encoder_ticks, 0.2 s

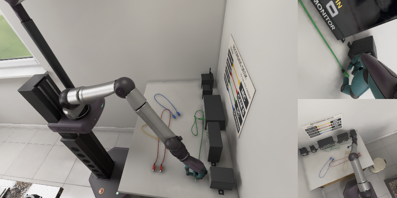R joints 2 77 -21 65 -103 1 96, 720 -209 8, -2 -43 -90, 100 -3 -1, 12, tips 17 28 107, 18 66 108, 6 43 74, -10 40 66, -21 39 60. Torso joints 807. Base. Camera 693 -554 911, -24 70 -68, 97 16 -18
2071,2927,1812,2786,880,2060,3136,12,17,28,107,18,66,108,6,43,74,-10,40,66,-21,39,60,807,0,0,2048

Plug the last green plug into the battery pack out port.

2080,2935,1827,2777,875,2069,3130,12,17,27,107,18,66,108,6,43,75,-10,40,67,-21,39,60,807,0,0,2048
